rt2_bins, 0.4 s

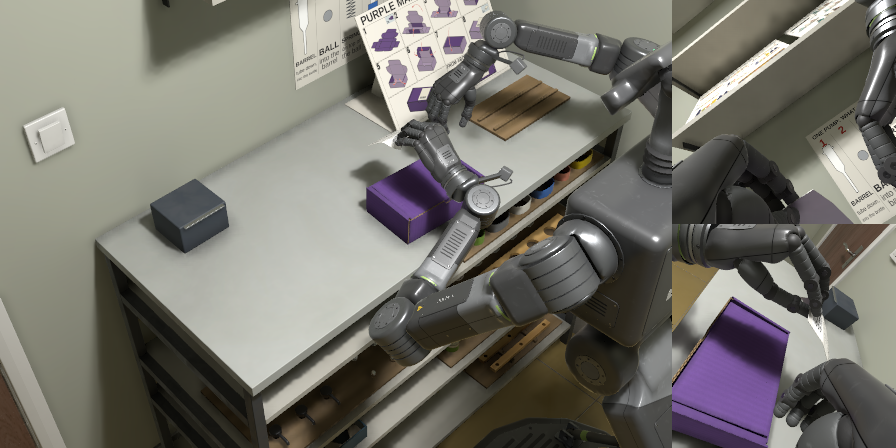R 522 -122 1042, 0 0 -100, 26 97 0, 30, tips 15 24 125, 21 69 125, 4 69 125, -13 70 122, -27 72 109. L 518 17 1091, 95 -8 -31, -31 3 -95, 0, tips 15 -42 124, 21 -53 125, 3 -53 125, -12 -49 121, -27 -50 109. Base. Camera -442 1069 2177, 55 -48 -68, -68 -73 -3

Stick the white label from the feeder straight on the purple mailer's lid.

0 128 127 128 128 128 128 175 128 128 128 128 128 128 128 128 128 128 128 128 128 128 128 99 100 101 128 128 127 255 128 128 128 128 128 128 128 128 128 128 128 128 128 128 128 128 128 128
